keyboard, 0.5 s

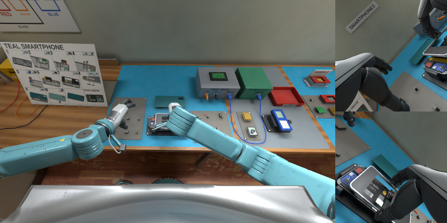R 24 520 278, 0 100 1, 2 -1 100, 71, tips 16 3 124, 21 89 125, 4 89 125. L -171 498 288, 8 91 41, -25 42 -87, 88, tips 15 5 125, 21 -98 126, 4 -98 125. Base. Head 0 58. Camera 587, 0 85 53, 100 0 0

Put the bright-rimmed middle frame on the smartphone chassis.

R> a21 f13 w3 x15 L> x1
